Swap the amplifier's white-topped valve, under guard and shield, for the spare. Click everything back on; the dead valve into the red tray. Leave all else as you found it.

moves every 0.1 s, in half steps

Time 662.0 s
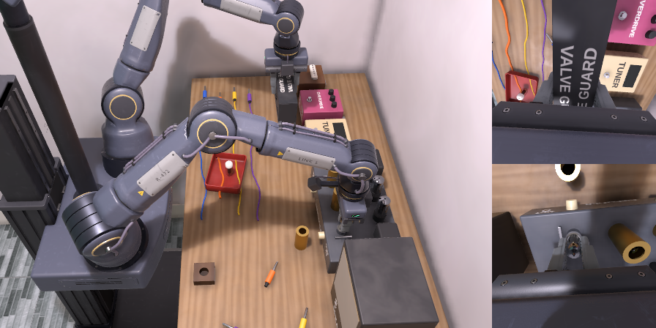C548 R557741413500600500496500600019e481660417 L524716510500600500600500504049e450641528

R498520498
R498528498
hold
hold
R498516500
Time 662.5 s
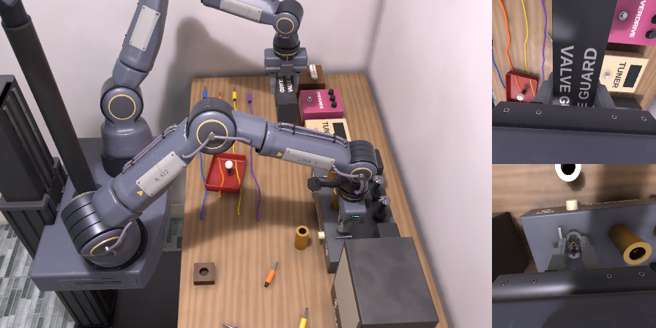C548 R557741413500600500496500600019e482660417 L524717510500600500600500504049e450641528

R498506500
R498500500
R498496500
hold
hold
hold
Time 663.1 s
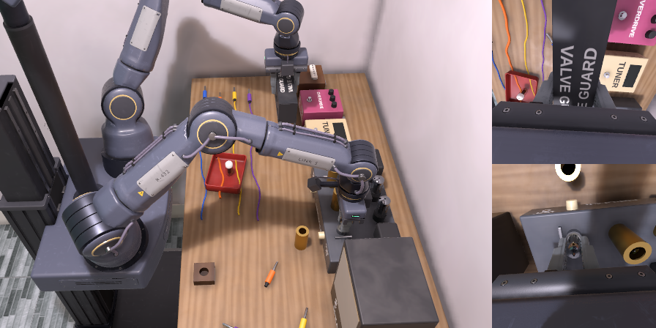C548 R557741413500600500496500600019e481660417 L524716510500600500600500504049e450641528

hold
R498496500500500500528
hold
hold
hold
hold
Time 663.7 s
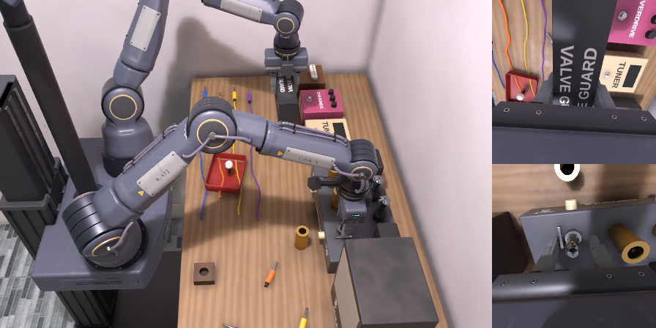C548 R557741413500600500496500600047e481660417 L524716510500600500600500504049e450641528

hold
R498488498
R498470498
R496450498e492490500
R494436498e490488500
R484442500
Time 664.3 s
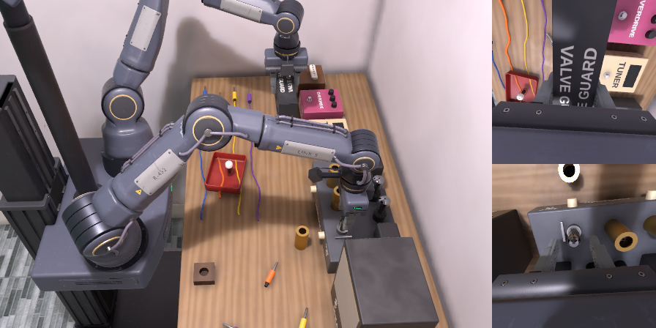C548 R556732413500600500496500600047e479657416 L524717510500600500600500504049e450641528

R466468497
R440500498
R418520498
R410534495
R414548495
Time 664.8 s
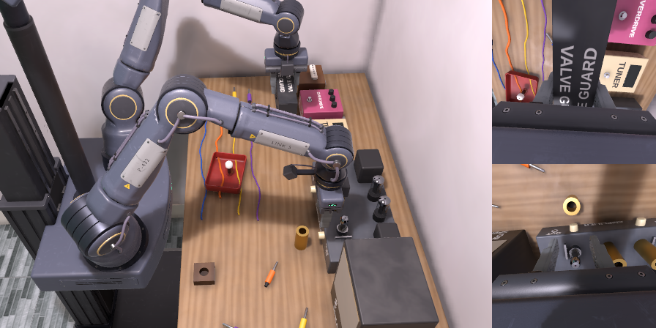C548 R541732412500600500496500600047e467645417 L524716510500600500600500504049e450641528

R438552496e476486511
R466548497
R488532498
R496514498
R498502500
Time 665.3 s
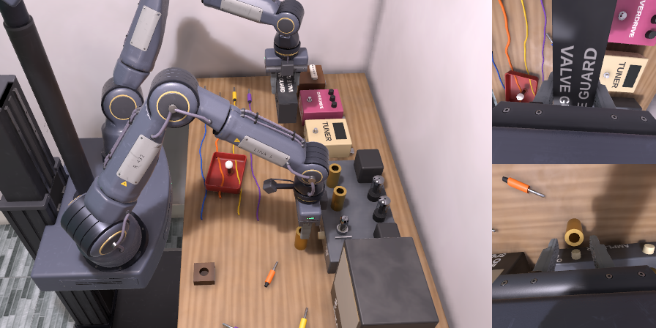C548 R532742412500600500496500600047e464644419 L524717510500600500600500504049e450641528

hold
hold
R498512498
R498528498
R498546498
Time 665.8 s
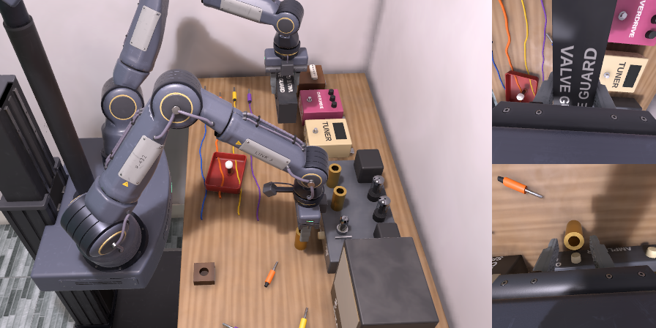C548 R532746412500600500496500600047e466645419 L524716510500600500600500504049e450641528

R498556500
R496550500
R496534498
R498514498
R498504498
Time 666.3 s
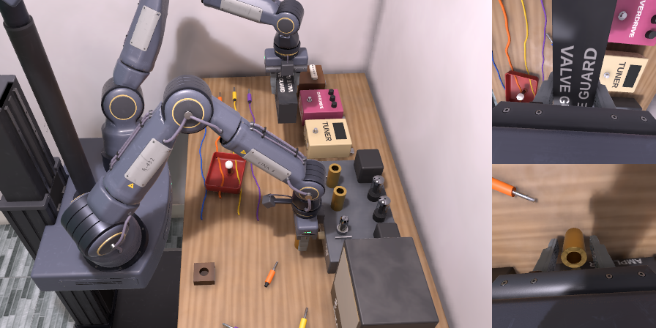C548 R532755412500600500496500600047e470649420 L524716510500600500600500504049e450641528

hold
R498498500500500500460
R498498500500500500460
R498498498500500500460
hold
hold
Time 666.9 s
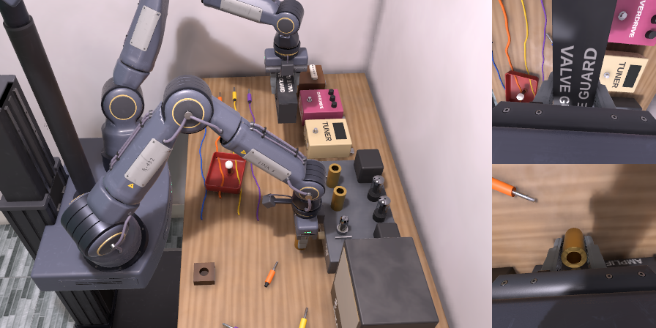C548 R532755412499600500496500600031e470649420 L524716510500600500600500504049e450641528

R498498500502500500468
hold
hold
hold
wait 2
R498478498
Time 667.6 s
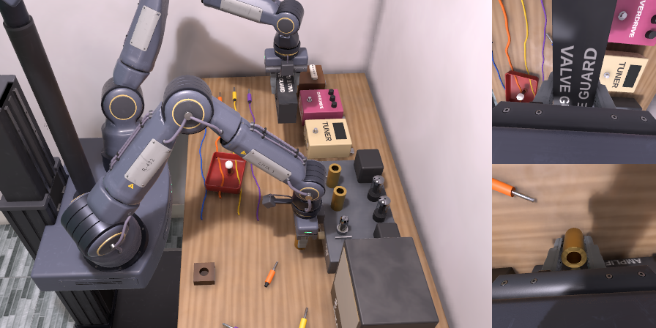C548 R532755412499600501496499600031e470649420 L524716510500600500600500504049e450641528

R498452498e480484503
R498420500
R500398500
R512394498
R528398499
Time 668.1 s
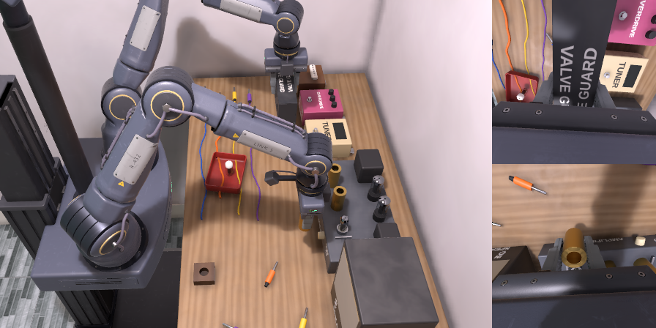C548 R533735412500600501496499600031e462642418 L524716510500600500600500504049e450641528

R554420500
R576444500
R590468501
R584486503
R558506502
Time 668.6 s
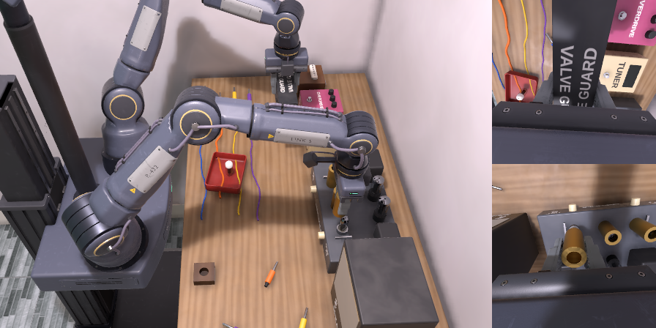C548 R554721413499600500496499600031e475651415 L525717510500600500600500504049e450641528

R530520499e532536503
R510518498
hold
hold
hold
hold
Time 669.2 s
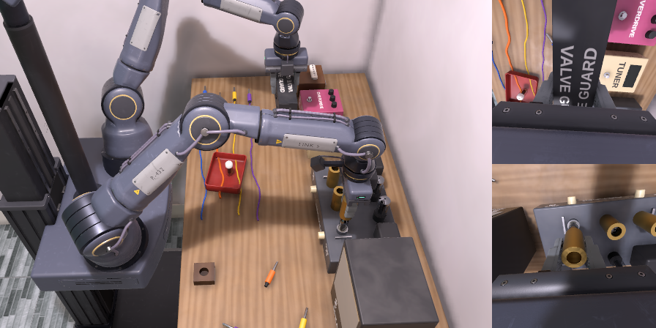C548 R557724413499600501496499600031e479656415 L524716510500600500600500504049e450641528

R496510498
R496522498
R498538500
R498548500
R498546498
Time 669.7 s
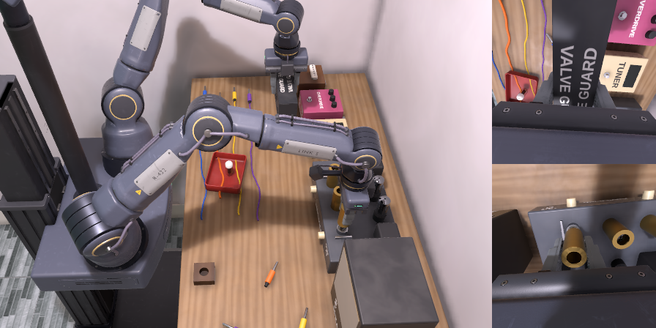C548 R557732413499600501496499600031e480657416 L524716510500600500600500504049e450641528

R496534498
R496524498
R498518498
R498510498
hold
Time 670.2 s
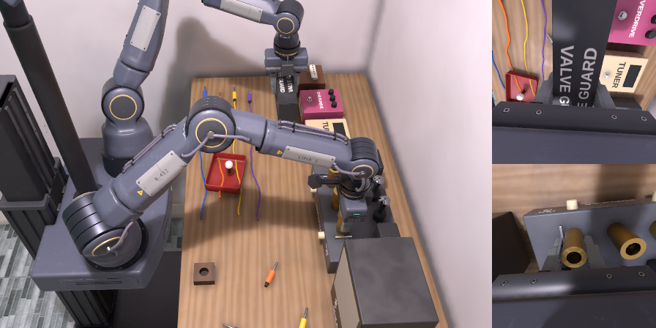C548 R556738412499600501496499600031e481659416 L524716510500600500600500504049e450641528

R498498500
hold
R498500498
R498510498
R498522498
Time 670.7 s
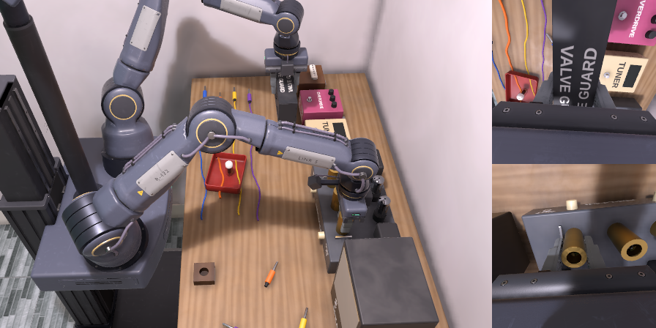C548 R556740413499600501496499600031e481659416 L524716510500600500600500504049e450641528

R498528500
R498534500
R498536498
hold
hold
hold
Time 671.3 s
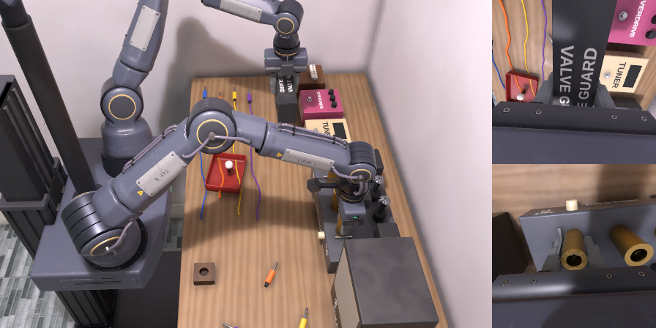C548 R557742413500600500496500600031e482660417 L524717510500600500600500504049e450641528

R496514500
R498506500
R498500500
R498496500
hold
